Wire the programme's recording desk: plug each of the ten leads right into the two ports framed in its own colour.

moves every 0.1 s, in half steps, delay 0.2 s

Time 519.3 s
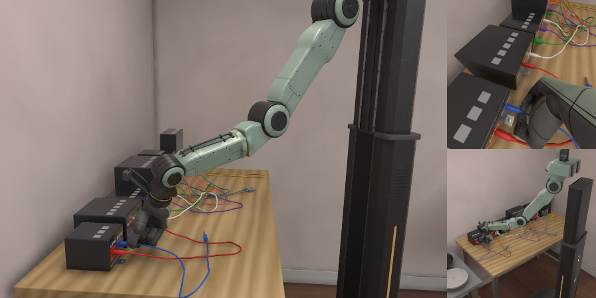C511 R436621497456582462508545589000t522544628i525566630m508553580r486550571e532533532

Rt500496500i499505501m499501505
Ri500501500
Ri500499500
R507488501
R517474506
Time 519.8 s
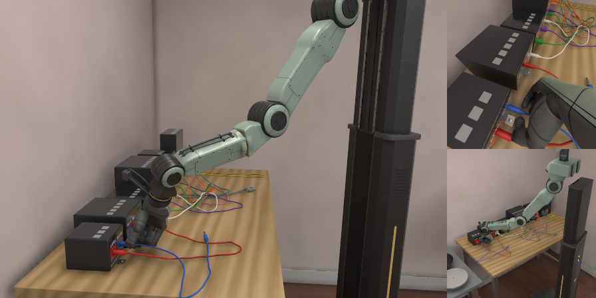C511 R435621497456582462508545589012t522535629i523579631m508552589r486548580e532533532

R528466514503488497500
R537460523506472492500
R541468530510460487500
R541480532516450484500
R540490531517444483500
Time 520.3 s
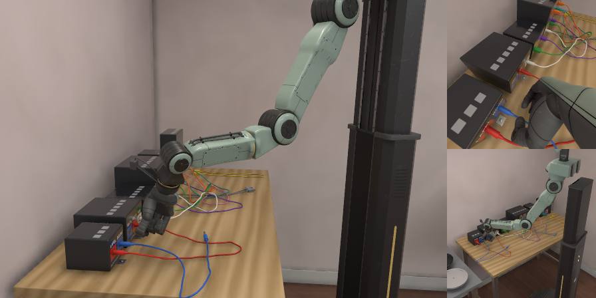C511 R443613501465585459497542591012t522535629i523578631m507552589r486548580e540539537

R538494530518442484500
R537496528521442487500
R537496528523444489500
R538498527524444490500
R538498527525444491500
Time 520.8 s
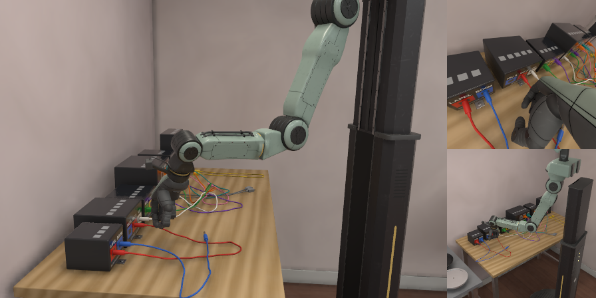C511 R455611510499594466454529584012t522535629i523578631m507552589r486548580e549545545

R540500525525444494500
R540502525525444497500
R542502525525444500500
R544502524525444503500
R545502525527446504500
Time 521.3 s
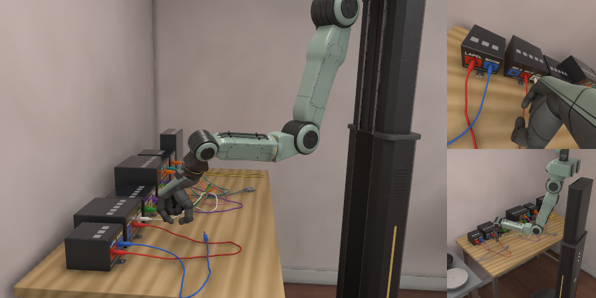C511 R466611519515599495417515553012t522535629i523578631m507552589r486548580e560549550

R547504527527446507500
R547506527524448510500
R544508527520452511500
R538512524517458511500
R533516518514466511500
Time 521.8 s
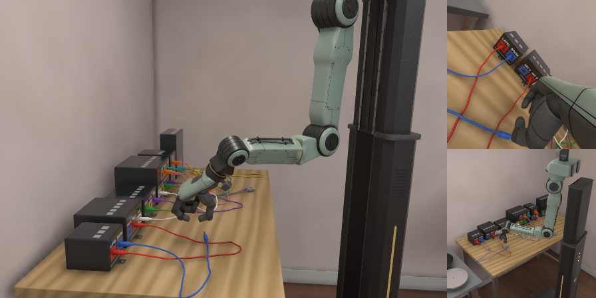C511 R478611527502597525400501506012t522535629i523578631m507552589r486548580e579553559

R520522511510478507500
R508526506503490503500
R503520503
R501510501500500500500
R500502500
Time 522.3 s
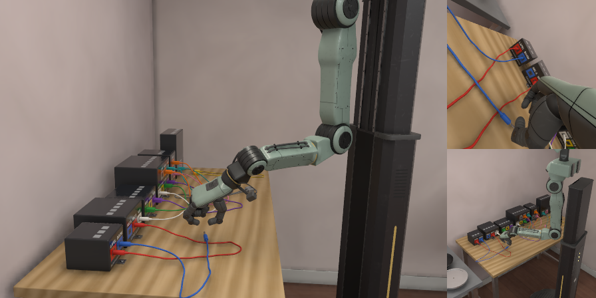C511 R484617531489594533402494483012t522535629i523578631m507552589r486548580e591552568

hold
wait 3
R500498500
hold
hold
hold
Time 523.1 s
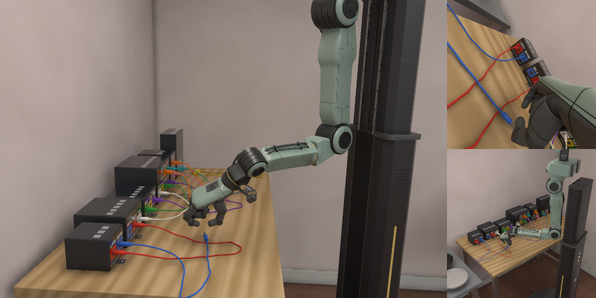C511 R484617531489594533402494483012t522535629i523578631m507552589r486548580e591552567

hold
hold
hold
hold
hold
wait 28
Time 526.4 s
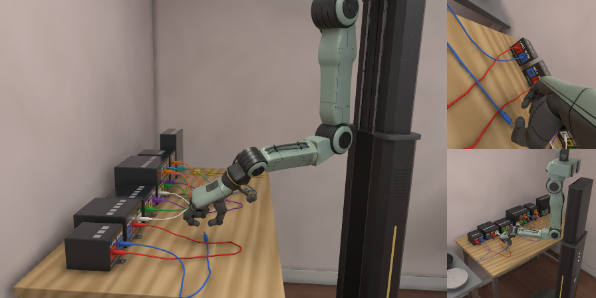C511 R484617531489594533402495483012t522535629i523578631m507552589r486548580e591552568

hold
hold
hold
hold
hold
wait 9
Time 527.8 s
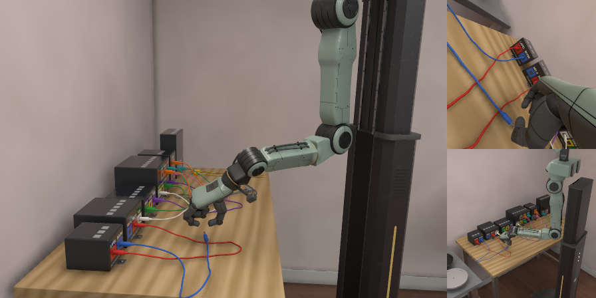C511 R484617531489594533402495483012t522535629i523578631m507552589r486548580e591552568

hold
hold
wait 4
R501510499
R504522496
R507532493500502500500
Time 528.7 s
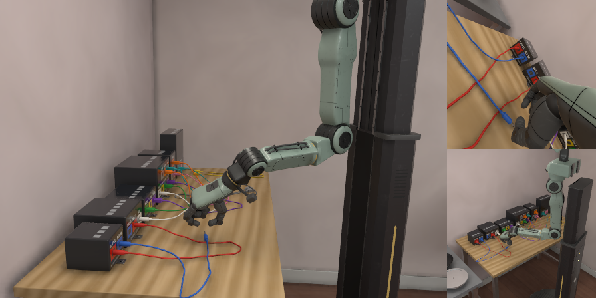C511 R484617531489594533402495483012t522535629i523578631m507552589r486548580e591552568

R507536493500504500500
R504534496
R503528497
R501520499
R501514501
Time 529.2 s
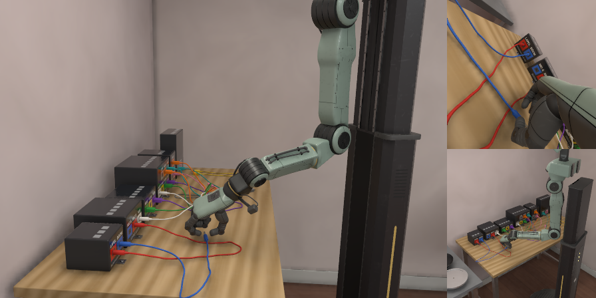C511 R485625530490594533401495485012t522535629i523578631m507552589r486548580e590553567

hold
hold
R500502500
hold
Rt500503500i500496500
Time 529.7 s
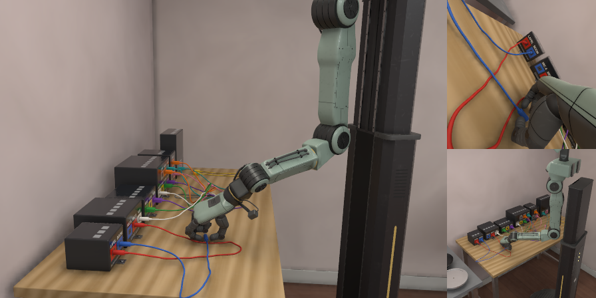C511 R486628530490594533401494485011t522535628i523578631m507552589r486548580e589553567

Rt500504500i501495500
Ri501495500
Ri501495500
Rt500502500i500495500
Ri500495500
Rt500502500i500495500
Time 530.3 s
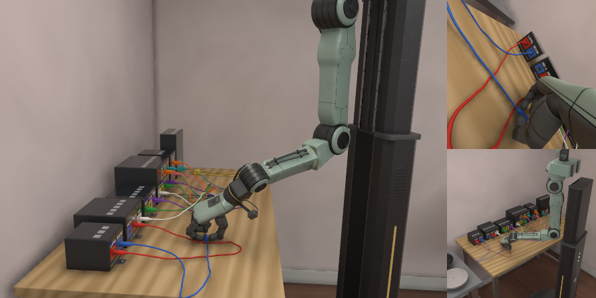C511 R485628530490594533401494485005t522539628i524573631m507552589r486548580e589553567

Rt500503500i501495500
Rt500499500i500499500
Rt500502498i500498498m500500499r500500499
Rt501506497i501495497m501500496r500500496
Rt501509496i501493496
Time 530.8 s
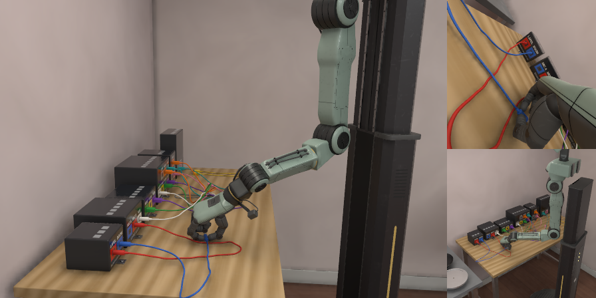C511 R485628530490594533401494485002t522540629i525569631m507552589r486548580e589553567

Rt501507497m500500496r500500496
R500498500t501508497i501492497m500500496r500500497
R500496500t501507497i501493497m500500496r500500497
R500492500t501504499i501496499m500500496r500501497
R500486500t501503499m500500496r500501497
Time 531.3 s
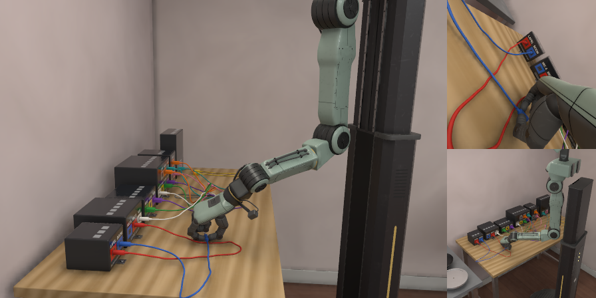C511 R486628530490594533401495485000t522541628i525568630m508553584r486548574e589553567

R500480500m500500496r500501497
R500476500i500497498m500501497r500501497
R500474500r500501498
R500474500
R500478500
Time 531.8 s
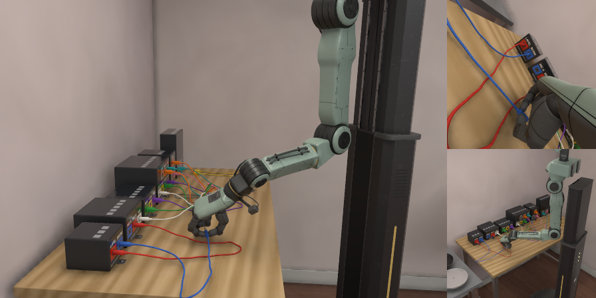C511 R486624530490594533401495485000t523541628i525568631m508553577r486550570e590552567

R499482499
R499486501
R499492501
R500498500
hold
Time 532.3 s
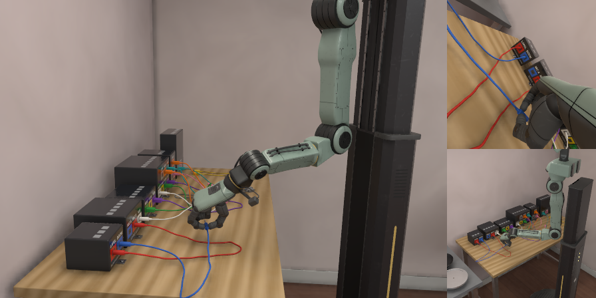C511 R486618530490594533401495485000t523541628i525568630m508554577r486550569e591552568

hold
R494490500500498500500t500504498i501496498r500501500
R487480499500494497500t500505498i501495498r500501499
R482480496500486494500m500500499
R482484493500476494500t501506498i501494497
R479488490501468493500t501507498i501493497
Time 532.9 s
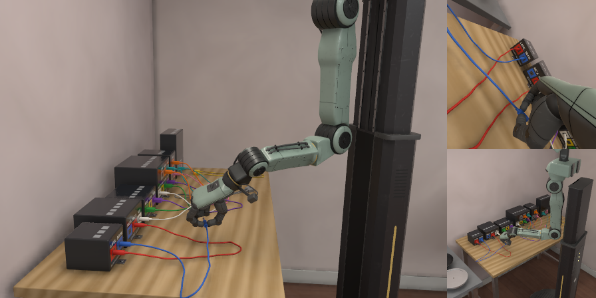C511 R484615530490594533402496482000t522541628i525568631m508554577r486551568e590553567

R479492490503464492500t501508497i501492496
R479494487501462490500t501510496i502491495
R479494487501462490500t501511495i502489494
R477494489504462490500t502512494i503488493
R476498490506460492500t502513493i503487492
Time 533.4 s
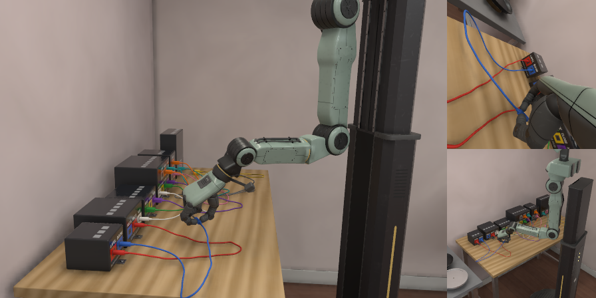C511 R478613526487594531413504451000t522542629i525568631m508554576r486551568e586553564

R470498487506458492500
R469500489506460492500t502512494
R466502489506460492500
R463504489508458491500
R458504489508458494500
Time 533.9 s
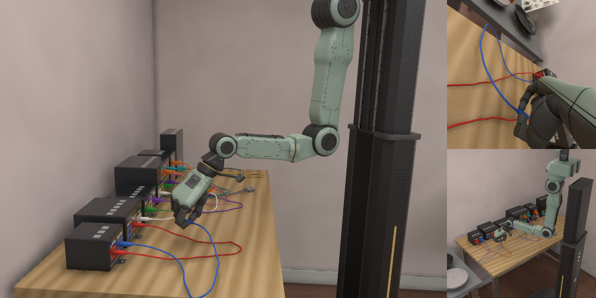C511 R470612523483594531438514423000t522543628i528567631m508554576r486551568e574552559

R456508490508460494500
R453510490508460494500
R448512490508460494500
R446514492508466497500t504512495i499487492
R448516496507472499500
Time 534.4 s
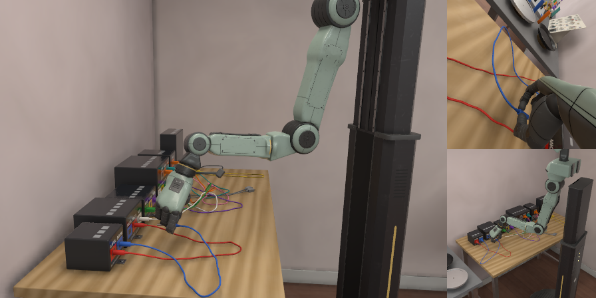C511 R459614520477592531471524407000t522543628i528567631m508554576r486551568e559549556

R456516499504482499500
R465514501
R475512503500498500500
R484508501
Rt501511495i502489494
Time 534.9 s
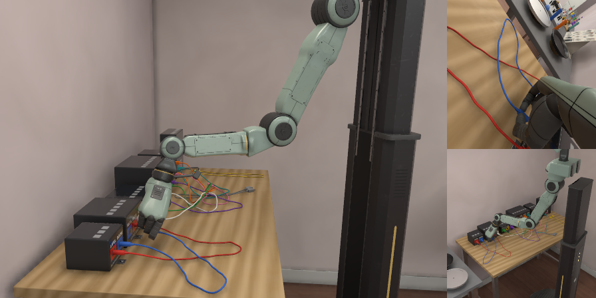C511 R445619519473591531492530405000t523542629i525567631m508554576r486551568e541543552

Rt501507497i501493496m500501499r500501499
R500500500t501505498i501495497
hold
Rt501506497i501494496
R497500500500500494500t501507497i501493496
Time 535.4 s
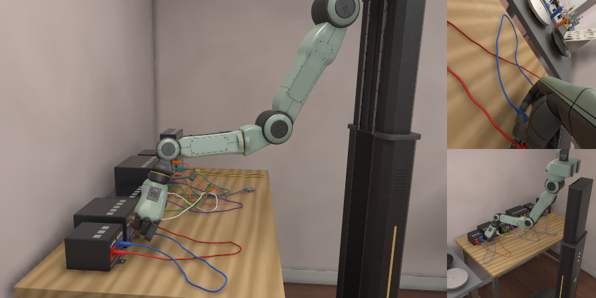C511 R443620519473591530492529405000t524542629i525567631m508554575r486552567e538541551

R492500500499500487500
R489498500497502486500t501508497i502492496
R492498500497502486500t501507497i502493496
R492498500500500486500i501493496
R490498501499500487500t501508496i501492495
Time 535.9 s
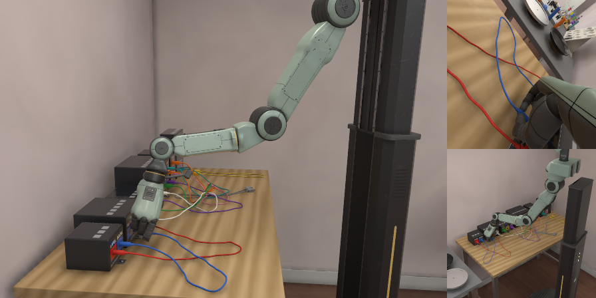C511 R442620519481594529494529404000t524542629i525567631m508555575r486552567e530537551

Rt501507497i501493496
R499498501500500497500
hold
hold
hold
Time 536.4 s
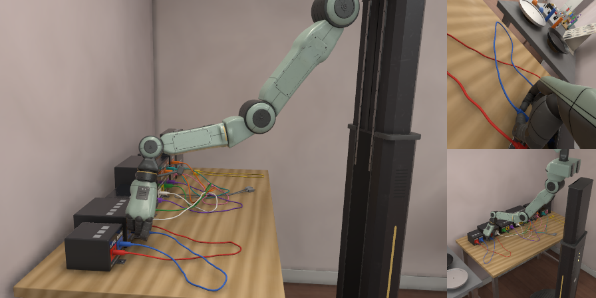C511 R441620520488595529496529404000t524542629i525567631m508555575r486552567e524533550

hold
R501500499500500503500
R501500499500498508500
hold
hold
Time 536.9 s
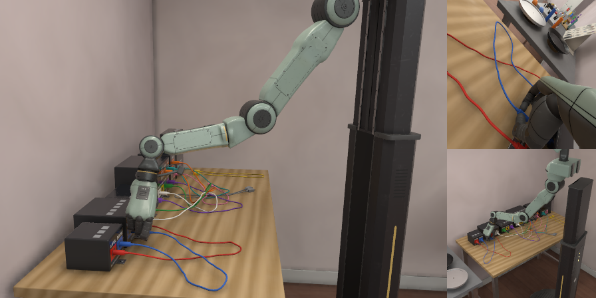C511 R441620519486595529496529404000t524542629i525567631m508555575r486552567e525533550

R496500501
hold
R494500500
R494498500
R494498500
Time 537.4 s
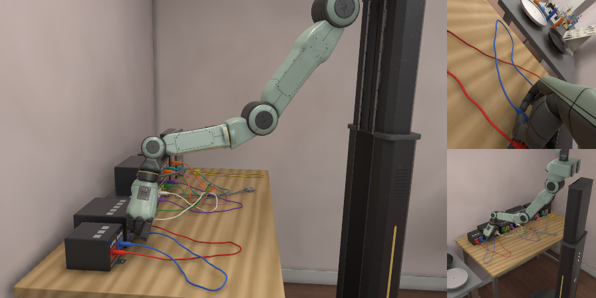C511 R440620519484594529496529404000t524542629i525567631m508555575r486552567e526534550

R496500501
R496500501
hold
hold
hold
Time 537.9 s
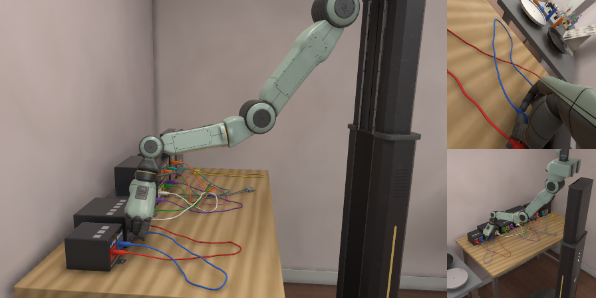C511 R439620520484594529496529404000t524542629i525567631m508555575r486552567e525533550

hold
R497500500500498506500t500508496i502492495m500500501r500499500
R494500500500496511500t500509496i502491495
R494500500500494520500
R497498500501490530500i501490495
R500498500501490535500t500512494i501488493
R499498499501490535500t501514493i502487492
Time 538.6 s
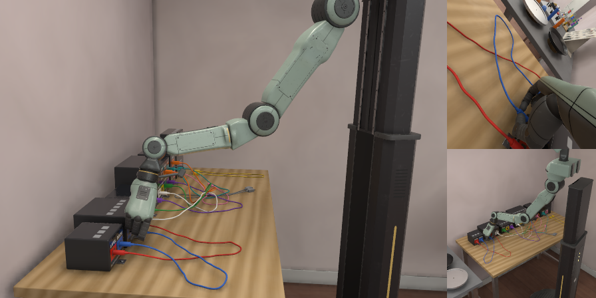C511 R437620520472592528496528404000t524542629i526567631m508555576r486551567e533538551

R497500500501490535500m500500499
R497500500501490535500t500510494i501490494r500501500
R496502499503490531500t499513493i497490494
R493500499504490527500t499516492i497488493
R489500500501494516500t500518490i501486491
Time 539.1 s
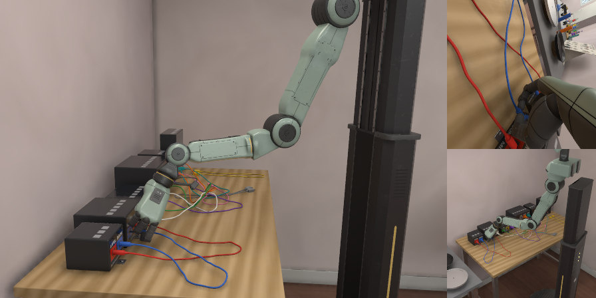C511 R436619520444579526496528404000t525541630i530566630m508555575r486552567e547545554

R487502501t501520489i503484490
R482502501t502522488i504482488r500499500
R479504501500500500500t502522487i504481487
R480506503t502522488
R480506503
